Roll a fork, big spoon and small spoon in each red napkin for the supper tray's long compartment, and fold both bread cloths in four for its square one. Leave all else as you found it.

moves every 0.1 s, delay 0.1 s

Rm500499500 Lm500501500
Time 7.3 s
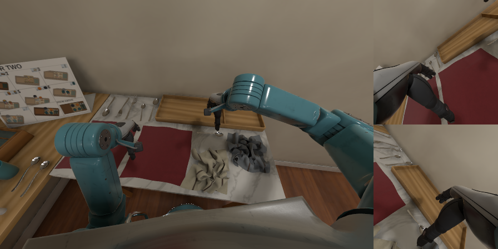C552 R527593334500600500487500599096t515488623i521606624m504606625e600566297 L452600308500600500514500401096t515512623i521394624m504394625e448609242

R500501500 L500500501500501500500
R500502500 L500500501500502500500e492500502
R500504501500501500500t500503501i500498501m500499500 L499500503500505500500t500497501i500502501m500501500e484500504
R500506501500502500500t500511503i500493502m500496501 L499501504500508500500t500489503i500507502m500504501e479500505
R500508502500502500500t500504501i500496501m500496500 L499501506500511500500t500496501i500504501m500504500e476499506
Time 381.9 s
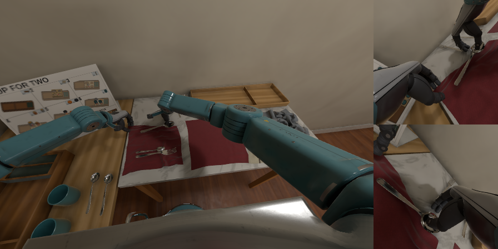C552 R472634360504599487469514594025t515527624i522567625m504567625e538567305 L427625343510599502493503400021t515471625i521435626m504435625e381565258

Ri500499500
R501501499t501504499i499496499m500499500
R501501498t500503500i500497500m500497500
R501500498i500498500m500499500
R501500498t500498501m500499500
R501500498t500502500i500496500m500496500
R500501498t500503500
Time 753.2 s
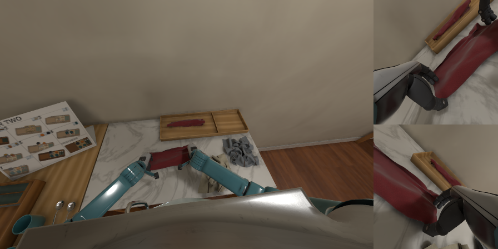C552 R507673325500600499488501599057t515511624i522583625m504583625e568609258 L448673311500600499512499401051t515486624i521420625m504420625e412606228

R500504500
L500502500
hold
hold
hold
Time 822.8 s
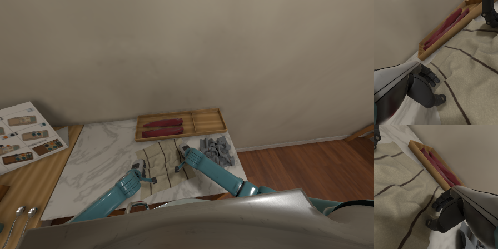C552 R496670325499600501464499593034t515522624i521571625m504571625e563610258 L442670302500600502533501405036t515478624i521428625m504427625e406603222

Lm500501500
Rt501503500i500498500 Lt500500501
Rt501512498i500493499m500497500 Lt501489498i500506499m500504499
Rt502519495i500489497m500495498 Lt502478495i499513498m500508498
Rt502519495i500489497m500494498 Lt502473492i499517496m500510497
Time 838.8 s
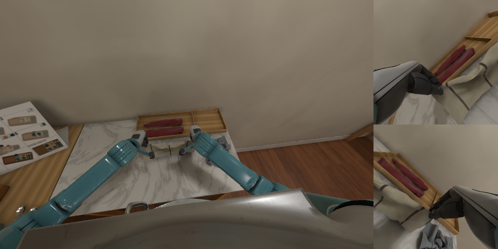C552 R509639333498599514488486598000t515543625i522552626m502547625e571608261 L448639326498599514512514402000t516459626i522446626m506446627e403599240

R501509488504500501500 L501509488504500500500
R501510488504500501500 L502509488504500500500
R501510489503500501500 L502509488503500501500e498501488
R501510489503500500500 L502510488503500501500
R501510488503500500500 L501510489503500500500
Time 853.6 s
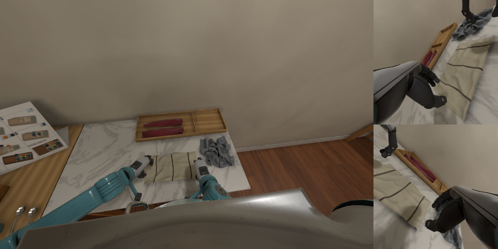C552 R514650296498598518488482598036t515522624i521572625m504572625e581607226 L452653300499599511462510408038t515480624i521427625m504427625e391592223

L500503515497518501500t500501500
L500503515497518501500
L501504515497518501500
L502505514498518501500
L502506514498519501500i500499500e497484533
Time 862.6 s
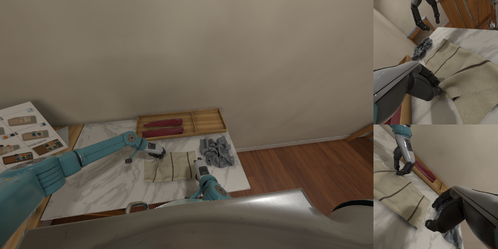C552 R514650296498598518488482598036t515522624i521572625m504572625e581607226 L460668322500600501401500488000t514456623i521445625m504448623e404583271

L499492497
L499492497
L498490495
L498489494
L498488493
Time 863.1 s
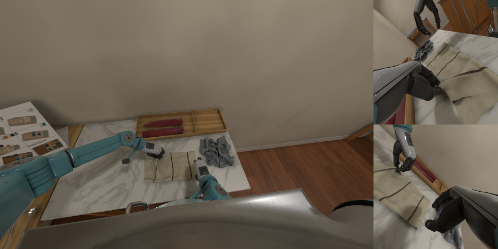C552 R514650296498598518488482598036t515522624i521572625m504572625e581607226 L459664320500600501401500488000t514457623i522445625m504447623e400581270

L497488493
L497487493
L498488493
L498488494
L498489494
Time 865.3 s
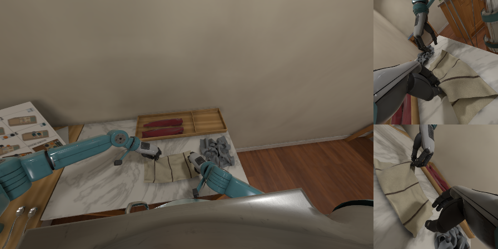C552 R510652305498599512449489585037t515521624i521573625m504573625e589606246 L457654314500600500401500488000t514457623i522445625m504447623e391575266

R493503514498482498500
R494503514498482498500t500499500
R494504514497482498500
R494504514497482498500
R494505514498482499500
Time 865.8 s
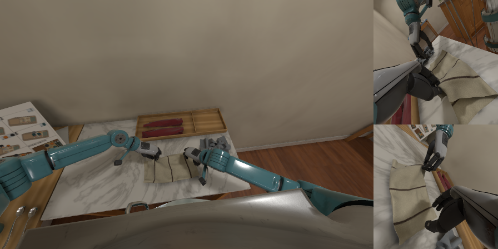C552 R506654313499600507424495564039t515520624i521574625m504574625e591601264 L457654314500600500401500488000t514457623i522445625m504447623e391575266

R494506513498481500500
R494507512498481500500
R494507511499482500500
R494507511499482500500
R494507511498482500500i500501500m500501500
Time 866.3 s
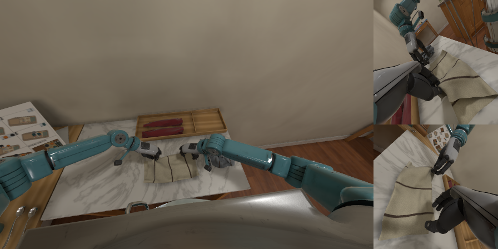C552 R503657319499600504406497535040t515520624i521574625m504574625e590594280 L457654314500600500401500488000t514457623i522445625m504447623e391575266

R494508511498482500500
R494508511499482500500
R494507511499482500500
R494507511499483500500
R495508509499486500500
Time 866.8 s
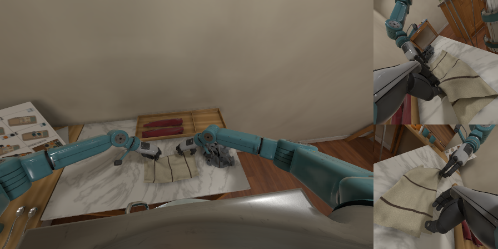C552 R500661325498600501400498503041t515520624i521575625m504575625e581589291 L457654314500600500401500488000t514457623i522445625m504447623e391575266

R496508507499490500500
R498507504
R499507503
R500506501
R500504501
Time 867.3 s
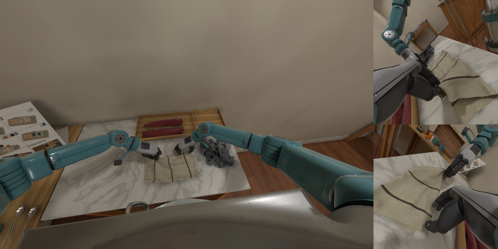C552 R498666328498600500401498488041t515520624i521575625m504575625e573589294 L457654314500600500401500488000t514457623i522445625m504447623e391575266

hold
hold
hold
R500502500500497500500
R500504500500495500500
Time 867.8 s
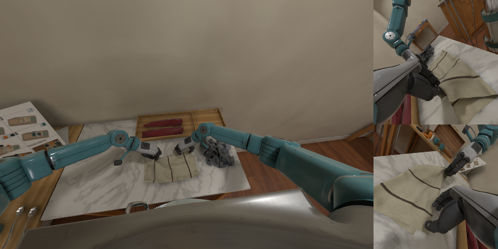C552 R498667329498600500401498488041t515520624i521575625m504575625e572589294 L457654314500600500401500488000t514457623i522445625m504447623e391575266

R500505500500494500500
R500506500500493500500
R500505499500494500500
R500504499501496499500
R500504500
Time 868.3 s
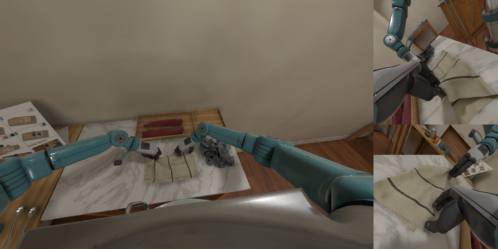C552 R498669328498600499403498477041t515520624i521575625m504575625e568590294 L457654314500600500401500488000t514457623i522445625m504447623e391575266

R500504500500499499500
R500503500
R500502500t501501500i500498500m500498500
R500502500t501506500i500497500
R499502499t501512498i500493499m500496499
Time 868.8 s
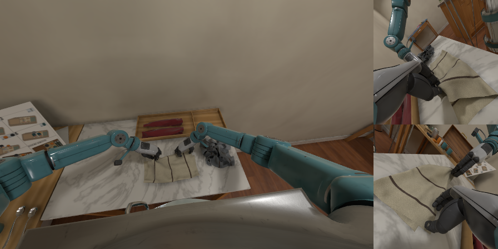C552 R498670329499600500403499476040t515519624i521574625m504574625e566590294 L457654314500600500401500488000t514457623i522445625m504447623e391575266

R499502499t501517497i500491498m500495499
Rt501514497i500491498m500495499
R499501500t500507499m500496500
Rt500500501i500499500
R499500500t500496501i500501501
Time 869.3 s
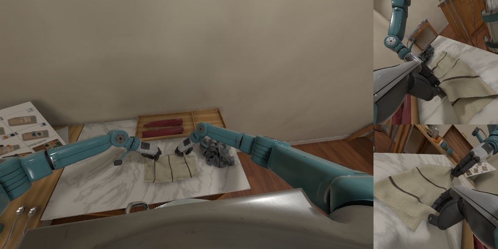C552 R497671328499600500403499476014t516536622i521563623m504568624e566590294 L457654314500600500401500488000t514457623i522445625m504447623e391575266

Rt500496501i500502501
R499501500t500495501i500502501
R498501499t499493502i500503501m500501501
Rt499492502i500505501m500503501
Ri500503501m500501501
R500501500
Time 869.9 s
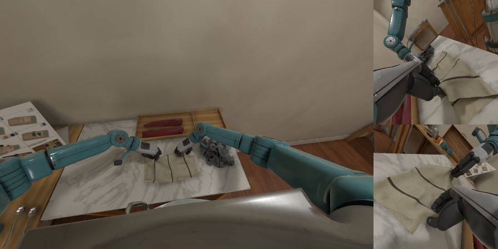C552 R497671328499600500403499476024t515529624i521568625m504569625e565590294 L457654314500600500401500488000t514457623i522445625m504447623e391575266

R500502500t500495501i500499500
Rm500499500
R500502499t500499500i500498500m500498500
R500502499t500506499i500497499m500498499
R499502499t501513497i500493498m500496499
Rt502519495i500490497m500495498
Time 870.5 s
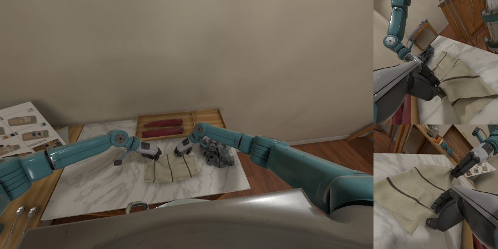C552 R496670328500600500403500476025t515527624i521566625m504567625e565590294 L457654314500600500401500488000t514457623i522445625m504447623e391575266

Rt502518494i499489497m500494498
R499500500t502517494i499489497m501494498
R498500500t501512495i500491497m501494498
R498500500m500495499
R498500500t501513495i500489497m500496500
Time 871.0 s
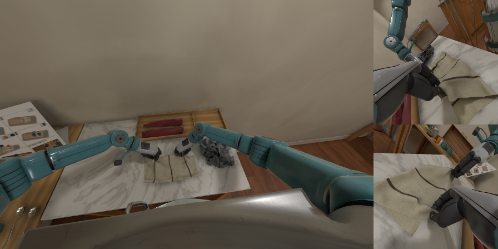C552 R496671328499600500403499476000t517544620i521558623m505559622e564590294 L457654314500600500401500488000t514457623i522445625m504447623e391575266

R498500499t501512495
R498501499t501514494i499487496m500497500
R498501499t501514494m500496499e500498503
Rt501511496i499489497m500497500
R499501500t500508497i499491497m500499500
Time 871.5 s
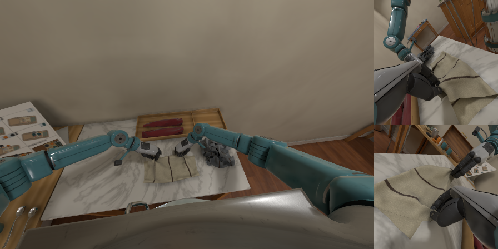C552 R494671328499600500403499476000t516545621i522557624m504555623e564590295 L457654314500600500401500488000t514457623i522445625m504447623e391575266

Rt500505499i499493498
Rt500502500i499496499m500501501
Rt500500501i499497499m500502501
Rt500499501i500498500
Rt500498501i500499500
Rt500498501m500501501
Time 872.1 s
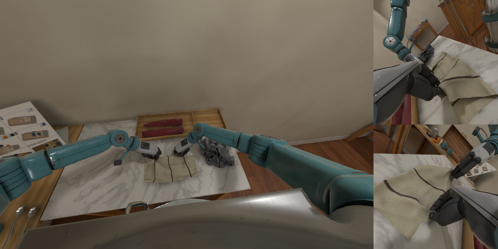C552 R494670327499600500403499476000t516542623i521556625m504556624e564589295 L457654314500600500401500488000t514457623i522445625m504447623e391575266

Rt500498501i500501500
Rt500498501
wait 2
Rt500497501
Rt500503499i500497499m500499500
R500501500t501514494i499490496m500495498
R499501500t503525488i499483493m500491496
Rt504529485i499480491m500491496
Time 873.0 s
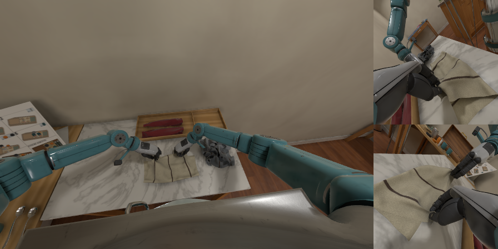C552 R494670327499600500403499476000t515542623i521556624m504555624e564589295 L457654314500600500401500488000t514457623i522445625m504447623e391575266

hold
Rm501492496
Rt506528485i502479490
hold
hold
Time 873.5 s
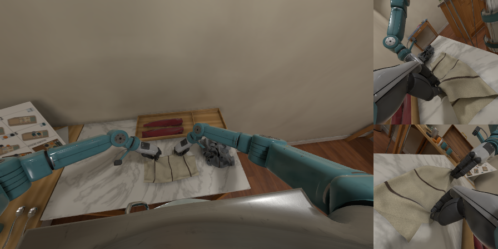C552 R494670327499600500403499476000t513543623i518555624m504553624e563589295 L457654314500600500401500488000t514457623i522445625m504447623e391575266

hold
R500499499
R501498498 L500500499
R501495498500501500500 L500500498
R502493497500502500500 L500499497
R502491496 L501499497
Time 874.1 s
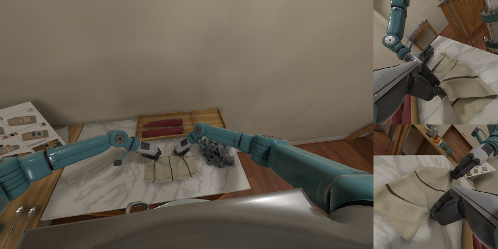C552 R494669326499600500403499477000t513543623i519555624m504553624e565589295 L457654314500600500401500488000t514457623i522445625m504447623e391575266

R502491495500501500500 L501499497
R501490495500502499500 L500500497
R502490494 L500499497
R502489492500502500500 L500499495
R503488489500502500500 L501499494
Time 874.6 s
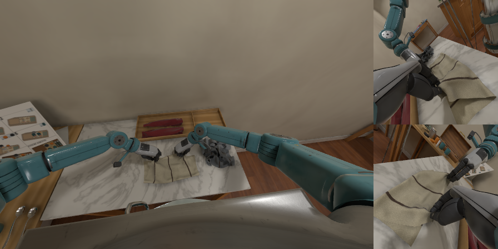C552 R495664324500600500402500479000t513544623i519555624m504553624e571588295 L458653312500600500401500488000t514457623i522445625m504447623e390574265

R503487487500503500500 L501499494
R503487487500503500500 L501499494
R503487487499503500500 L500499493e496495499
R503487488499502500500 L500499493e496495499
R502488488500502500500 L501498495
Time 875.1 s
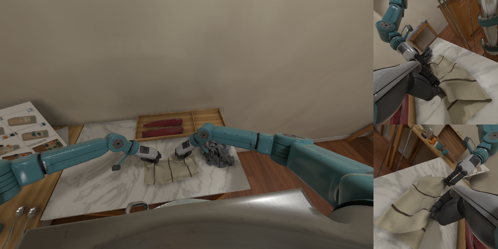C552 R497657317500600500401500484000t513544623i519555624m504553624e580587294 L458653309500600500401500488000t514457623i522445625m504447623e388573264

R502490490500502500500 L501500496
R502495495500502500500 L500503499
R501501500 L499507502
R500507505 L499510506
R499511508 L499512509
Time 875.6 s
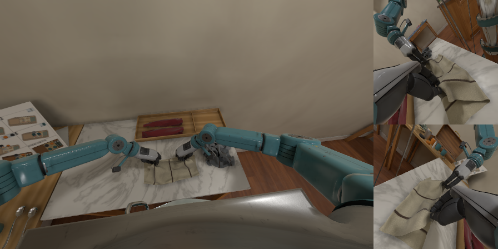C552 R498654314500600500401500487000t513544623i519555624m504553624e584586293 L458654308500600500401500488000t514457623i522445625m504447623e388574264

R499512510 L499512510
R499512509 L498512509
R499512508 L499512508
R499512507 L499511506501500501500
R500511506500501500500 L499511505
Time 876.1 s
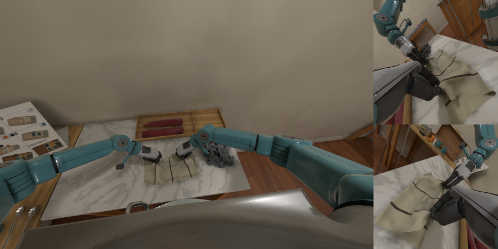C552 R497661319500600500401500487000t513544623i519555624m504553624e580587293 L457661313500600500401500488000t514457623i522445625m504447623e393577266

R500510504 L499511504
R500510504 L500510504
R499510504 L500509504
R499507504 L500507503
R500504503 L499505502
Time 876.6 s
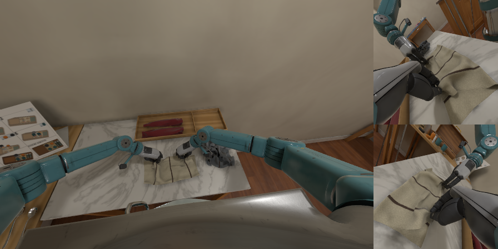C552 R497666321500600500401500488000t513544623i519555624m504553624e576589293 L457666315500600500401500488000t514457623i522445625m504447623e396580266

R500502501 L500502501
hold
hold
hold
R500501500500500501500 L500501500500500499500
R500502500 L500502500
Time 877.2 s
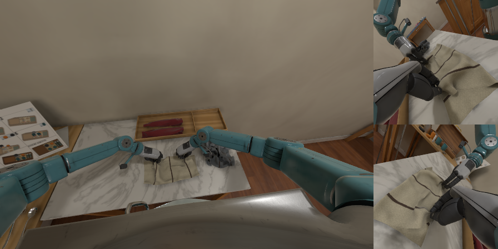C552 R497667322500600500401500488000t513544623i519555624m504553624e575590293 L457667315500600501401500488000t514457623i522445625m504447623e397581267

R501504500500500502500 L500504500500500498500
R501505501 L499504501500500498500
R501505501500500502500 L499505501500500498500
R499504500500500502500 L500505500500500498500
R500504500 L500504500
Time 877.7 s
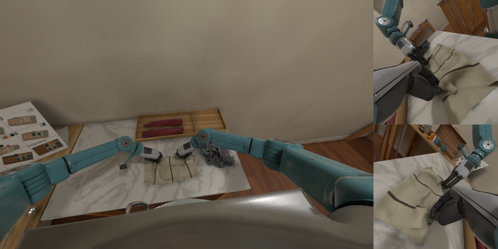C552 R497669322497600500401497488000t513544623i519555624m504553624e575591292 L457669316503600500401503488000t514457623i522445625m504447623e398583266

R501504500499500501500 L499503501501500499500
R502503501499500502500t505521490i501485493m500494497 L498502500501500498500t504479490i498516493m500505498
R504503500500500502500t503505498i502495498m500501500 L497501500500500498500t502495498i499505498m500499500
R505503500500500500500t502492502i502504501m500506502 L497501500t501508501i500497500m500494501
R503502500500500499500t501492502 L498501500500500501500t501508502m500494502
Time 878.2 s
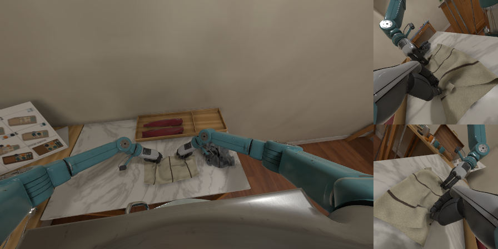C552 R498670322494600499401494488000t514543623i521555625m504554624e575592290 L456670316506600501401506488000t514457623i521445625m504447624e399584265

R502500501t501487502i501507501m500508501 L498500499t501512502i500493501m500491502
R502500500500500499500t500493501i500503501m500503500 L497500500500500501500i500496501m500496501
R503501500t500490500i500505500m500504500 L497500500t501511500i500495500m500495500
R503501500500500499500t500494500i500501500m500501500 L497500500500500501500t501507500i500499500m500499500
R503501501500500499500t500490500i500505500m500505500 L497501499t500509500i500495500m500496500
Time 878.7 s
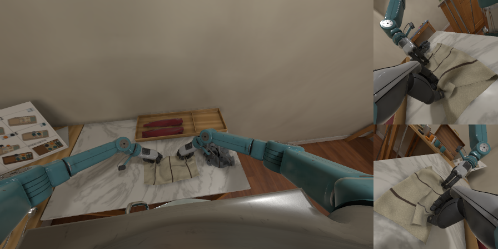C552 R499670322495600499401495488016t515532624i521562626m504562625e576591291 L455670316505600501401505488018t515470624i521438625m504438625e398584264

R503500501500500499500t500493500i500502500m500502500 L497501500500500501500t500506500i500497500
R503500500t500490500i500505500m500505500 L497500500t500508500i500495500m500495500
R503501500t500493500i500503500m500503500 L497500500
R502501500500500499500t500492500i500505500m500505500 L498500499t500507500i500495500m500495500
R503500500i500504500m500504500 L498501499499500501500t500505500i500496500m500496500
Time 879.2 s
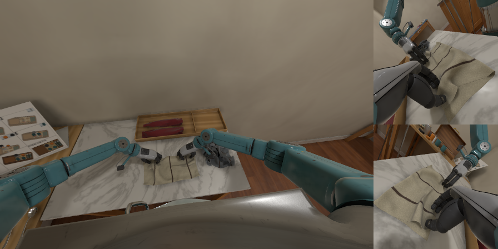C552 R500670322497600499401497488031t515522624i521567626m504567625e576591291 L453670315503600501401503488032t515479624i521433625m504432625e397583264

R503500500t500493500i500505500m500505500 L498501500t500505500i500495500m500496500
R503500501i500504500m500504500 L498500500t500505500i500496500m500496500
R502500501t501496500i500504500m500504500 L497500500t500505500i500496500m500496500
R502500500t501496500i500504500m500504500 L497500500t500505500i500496500m500496500
R502500500i500504500m500504500 L498500500t500504500m500497500
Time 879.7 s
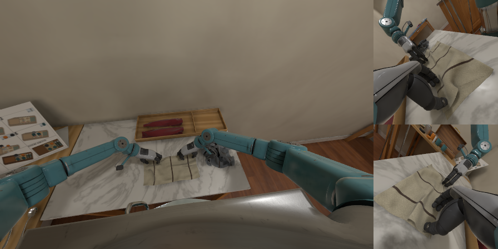C552 R502670323498600500401497488044t515515624i521573626m504573625e577591291 L452670315502600500401502488044t515485624i521427625m504426625e397583264

R502500500 L498500500i500498500
Rt500500501m500501500 Lt500501500
Rt499503501 Lt500499500
Rt500505500i500497499m500498499
Rt500510499i500494499m500497499 Lt500496501i500502500m500502500
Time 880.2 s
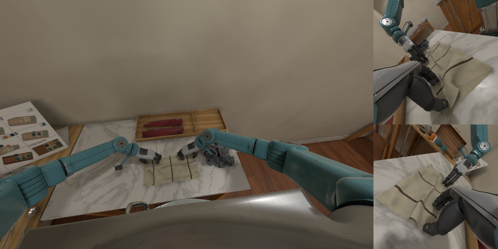C552 R502670323497600499401497488050t516513625i521577626m504577625e578591291 L451670315502600500401502488049t515487624i521423625m504423625e397583264

R501501500t501514498i499491499m500495499 Lt500492500i500505499m500503499
Rt499500500i500503500m500501500 Lt501488499i500508499m500504499
Rt499495501m500503501 Lt501491499i500506499m500504499
Rt499492501i500506501 Lt500496500i500503500
Rt500494501 Lm500503500
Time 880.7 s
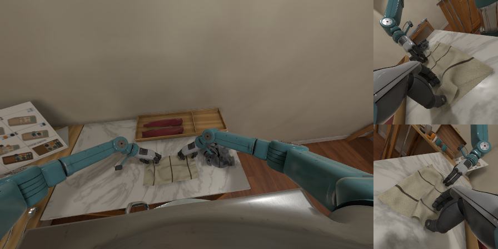C552 R502670323497600499401497488042t515519624i521576625m504576625e578591291 L451670315502600500401502488032t516476624i521431624m504428624e397583264

Rt500495500
R500500500t500496500 L500500500
R500499500i500501500 L500498500t500502500i500498501m500499501
R500496500500500499500t500497500m500501500 L500496500500500501500t500503500i500497500m500497500
R500492500t500499500e504494505 L500493500t500508500i500491500m500492500
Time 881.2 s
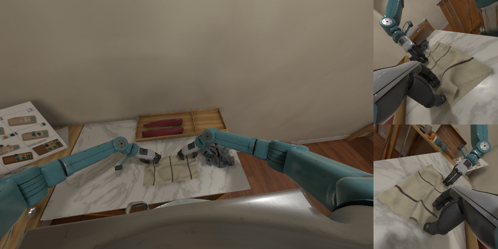C552 R503670322498600499401498488048t515514624i521577626m504577625e578591291 L451670315502600500401502488032t516477624i521431625m504430625e396583264

R500490500501500499500i500502500m500502500 L500490500500500501500t500503500i500496500m500497500
R500489500t500501500m500502500 L499488499500500501500t500506500i500493500m500494500
R499488499500500499500t501500500i500503500m500503500 L501488496500500501500t500503500i500498500m500498500e491489501
R498486499 L501487492t500505500i500495500m500495500
R497484499t500498500i500503500m500503500 L502485489t500502500i500498500m500498500
